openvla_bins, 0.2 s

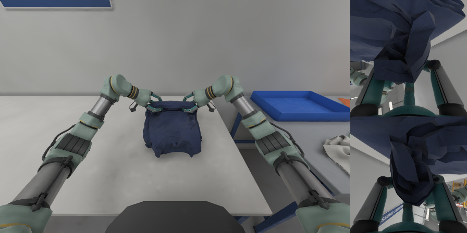R 53 -62 644, -68 28 67, -63 23 -74, 7, tips 0 -8 145, 18 11 149, -6 0 146. L -81 -62 645, 69 29 67, -63 -23 74, 6, tips 0 9 146, 15 -10 148, -6 1 146. Base. Head 0 36. Camera 496, 0 -81 -59

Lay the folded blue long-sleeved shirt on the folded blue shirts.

129 126 137 129 129 129 24 128 128 128 128 128 128 128 128 128 128 126 137 129 128 128 26 128 128 128 128 128 128 128 128 128 128 128 128 128 128
